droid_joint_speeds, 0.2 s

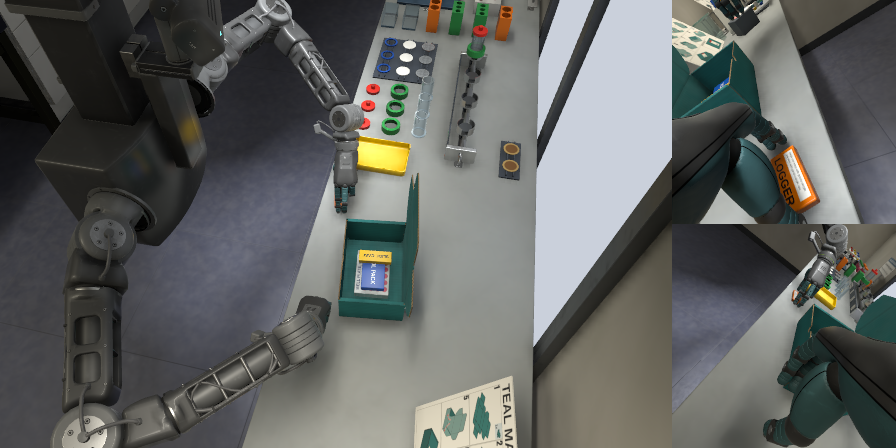R joints 55 72 -65 120 105 -63 -52, 399 -212 125, 0 -1 -100, -1 100 -1, 42, tips 15 19 124, 21 75 126, 4 76 125, -13 76 122. L joints 50 79 -79 119 100 -42 -54, 371 255 19, -1 0 -100, -20 98 0, 95, tips 15 8 124, 24 -101 126, 6 -102 125, -10 -40 66. Torso joints 311. Base. Camera 577 -661 1178, -14 57 -81, 98 21 -2

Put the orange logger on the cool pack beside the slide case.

[0.00, 0.00, 0.00, 0.00, 0.00, 0.00, 0.00, 0.56, 0.000, 0.000, 0.000, 0.000, 0.000, 0.000, 0.000, 0.000, 0.000, 0.000, 0.000, 0.000, 0.00, 0.00, 0.00, 0.00, 0.00, 0.00, 0.00, 0.13, 0.000, -0.035, 0.005, -0.001, 0.012, 0.000, -0.001, 0.026, 0.000, 0.000, 0.000, 0.000, 0.000, 0.000, 0.000, 0.00]
